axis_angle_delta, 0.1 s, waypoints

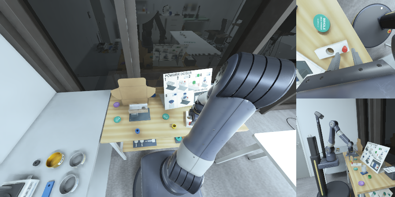R 338 -188 878, 0 0 -100, -95 32 0, 37. Base. Camera 19 146 1498, 67 -6 -74, -9 -100 0

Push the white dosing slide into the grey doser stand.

position: 0.1 -0.3 -3.0; rotation: 0.05 0.16 0.99 0.2
base: 0.1 0.0 0.0
